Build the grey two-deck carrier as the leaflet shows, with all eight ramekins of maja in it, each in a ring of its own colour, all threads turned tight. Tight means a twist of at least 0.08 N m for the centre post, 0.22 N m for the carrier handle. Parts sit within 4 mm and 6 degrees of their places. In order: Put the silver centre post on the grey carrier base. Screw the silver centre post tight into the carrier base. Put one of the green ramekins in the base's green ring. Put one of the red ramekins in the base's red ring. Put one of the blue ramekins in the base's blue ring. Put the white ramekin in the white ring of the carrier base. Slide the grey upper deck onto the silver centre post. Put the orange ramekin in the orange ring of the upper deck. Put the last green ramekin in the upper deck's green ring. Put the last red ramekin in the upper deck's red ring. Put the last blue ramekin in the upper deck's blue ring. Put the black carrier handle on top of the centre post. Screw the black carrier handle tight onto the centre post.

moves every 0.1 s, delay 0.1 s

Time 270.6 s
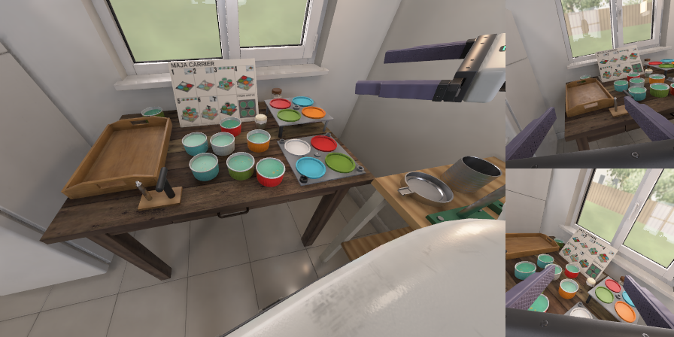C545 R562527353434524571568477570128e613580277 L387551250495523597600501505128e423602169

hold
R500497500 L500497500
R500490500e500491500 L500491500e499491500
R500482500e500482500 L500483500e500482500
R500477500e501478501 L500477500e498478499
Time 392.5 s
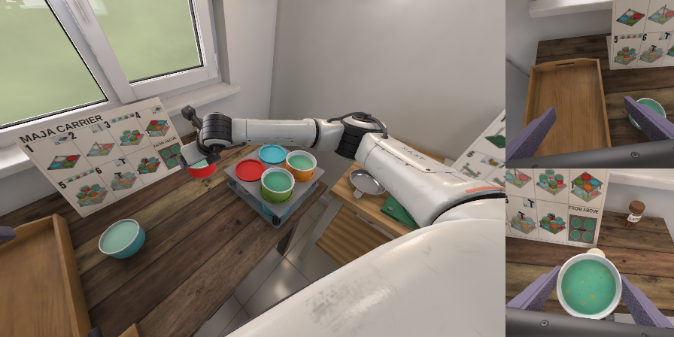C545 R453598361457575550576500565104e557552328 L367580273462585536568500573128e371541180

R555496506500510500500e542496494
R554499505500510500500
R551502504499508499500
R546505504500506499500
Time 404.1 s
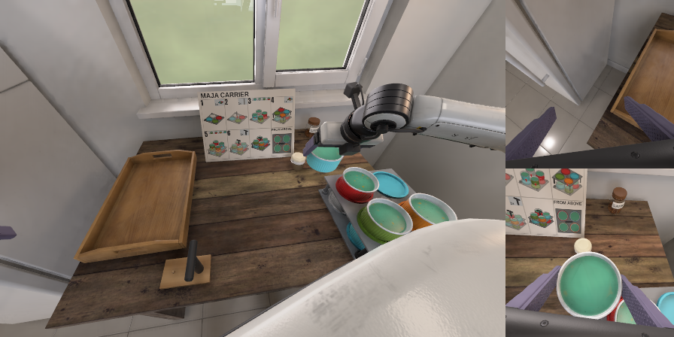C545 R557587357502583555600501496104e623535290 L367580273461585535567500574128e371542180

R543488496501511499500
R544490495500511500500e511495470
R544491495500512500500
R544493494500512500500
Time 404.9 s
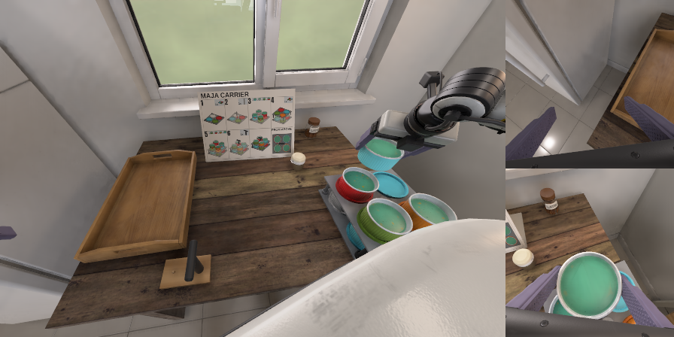C545 R597582352522583551592500461104e632529263 L367580273461585535567500574128e371542180

R536512491500509499500
R531516491500508499500
R524520493500506500500e500500488
R516523494500503500500
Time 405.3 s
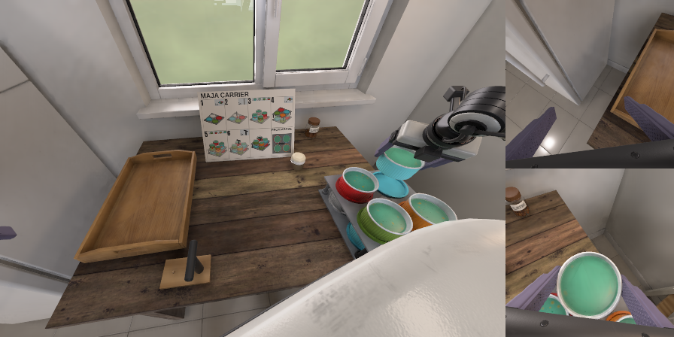C545 R612589349528583548586500449104e632527253 L367580273461585535567500574128e371542180

R510523496500502500500
R505519497
R502513499
R500506500
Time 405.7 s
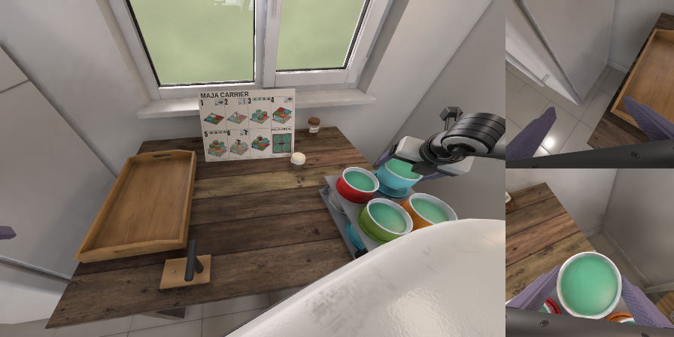C545 R616599347530583547585500447104e632526252 L367580273461585535567500574128e371542180

hold
R499498499
hold
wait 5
R499504500500501500500
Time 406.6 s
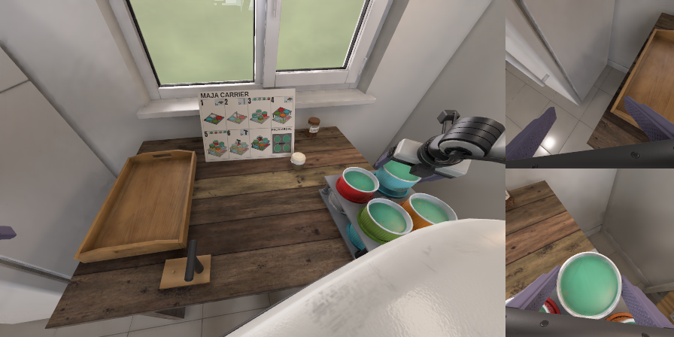C545 R616600347530583547585500447104e632526252 L367580273461585535567500574128e371542180

R499510500
R499511499
R500508499
R500505499
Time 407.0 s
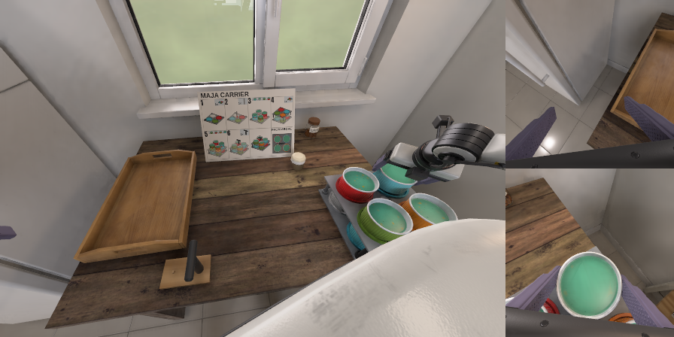C545 R616604347530583547584500446104e632527254 L367580273461585535567500574128e371542180

R500503500501500499515
hold
hold
hold
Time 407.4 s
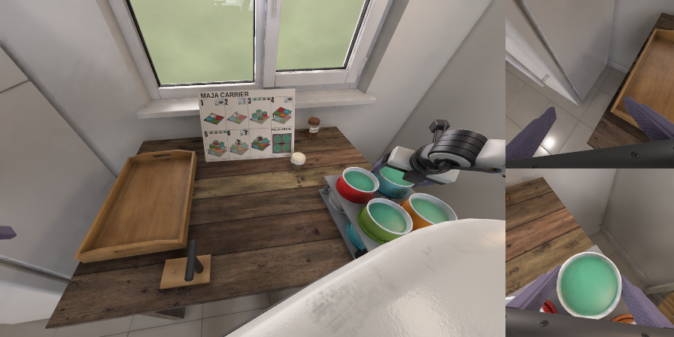C545 R616606348531583548584500446104e632527254 L367580273461585535567500574128e371542181

hold
hold
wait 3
R500488500
R500476500
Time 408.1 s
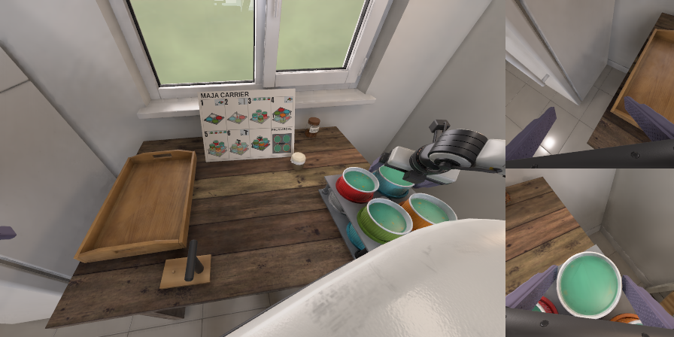C545 R616606347531583547584500446119e632527254 L367580273461585535567500574128e371542181

R499472500e500502493
R497473500
R489478502
R478484504499499501500
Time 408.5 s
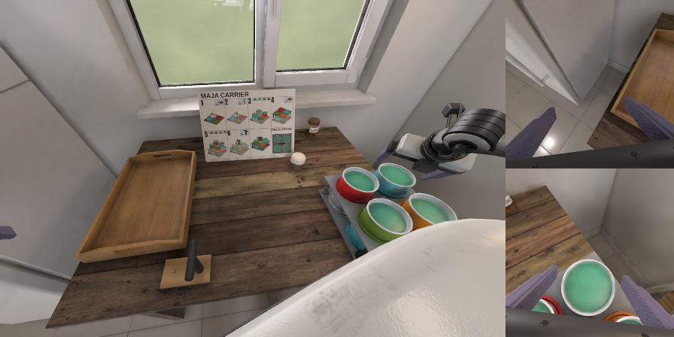C545 R615595347531583547584500446119e632527251 L367580273461585535567500574128e371542181

R461489506498498501500
R448492507498496501460
R441495505497494502460
R438498502496492504460
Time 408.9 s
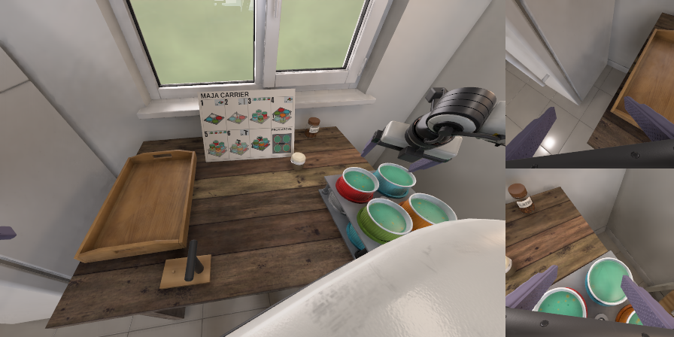C545 R599589350528584547586500449119e632529263 L367580273461585535567500574128e371542181

R437499499496491504500
R437500496495491503500
R438502492495491503460
R438504489494491504470
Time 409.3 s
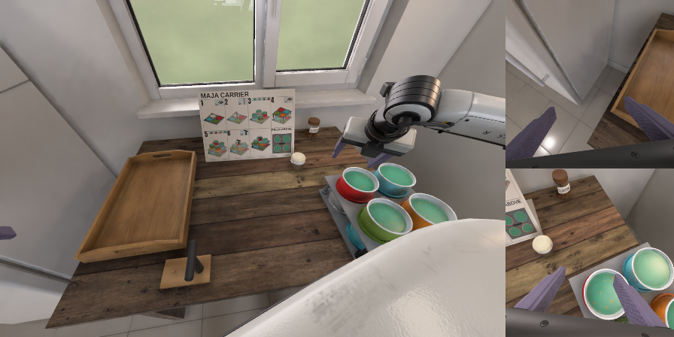C545 R571588349518588544592501460080e626534285 L367580273461585535567500574128e371542181

R439504485494491504500e470508545
R440504482494491503500
R442505478493491503500
R443506475492492503500
